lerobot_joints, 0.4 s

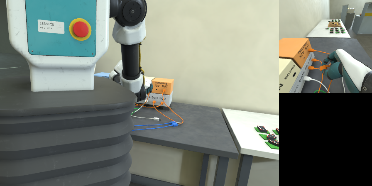R joints 21 16 77 -37 -100 141, 452 -511 140, 41 -48 -77, -76 -65 0, 1, tips 10 36 124, 22 58 126, 7 46 63, -10 43 55, -22 42 51. Torso joints 417. Base. Camera -564 31 395, 88 -42 -23, -42 -91 6
{"j1.pos": 20.6, "j2.pos": 16.3, "j3.pos": 77.4, "j4.pos": -37.1, "j5.pos": -99.6, "j6.pos": 141.0, "grip.pos": 1, "thumb_x.pos": 10.1, "thumb_y.pos": 35.6, "thumb_z.pos": 124.0, "index_x.pos": 21.6, "index_y.pos": 57.7, "index_z.pos": 125.9, "middle_x.pos": 6.8, "middle_y.pos": 45.7, "middle_z.pos": 62.7, "ring_x.pos": -9.9, "ring_y.pos": 43.0, "ring_z.pos": 55.3, "little_x.pos": -22.0, "little_y.pos": 41.8, "little_z.pos": 50.8, "t1.pos": 416.6, "forward.pos": 0.0, "left.pos": 0.0, "turn_left.pos": 0.0}

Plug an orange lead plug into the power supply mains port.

{"j1.pos": 12.8, "j2.pos": 13.6, "j3.pos": 74.4, "j4.pos": -37.6, "j5.pos": -92.3, "j6.pos": 147.9, "grip.pos": 0, "thumb_x.pos": 16.5, "thumb_y.pos": 51.6, "thumb_z.pos": 118.6, "index_x.pos": 18.4, "index_y.pos": 41.9, "index_z.pos": 119.5, "middle_x.pos": 6.8, "middle_y.pos": 45.7, "middle_z.pos": 61.9, "ring_x.pos": -10.2, "ring_y.pos": 43.1, "ring_z.pos": 55.6, "little_x.pos": -21.4, "little_y.pos": 41.0, "little_z.pos": 51.6, "t1.pos": 416.5, "forward.pos": 0.1, "left.pos": 0.0, "turn_left.pos": 0.0}
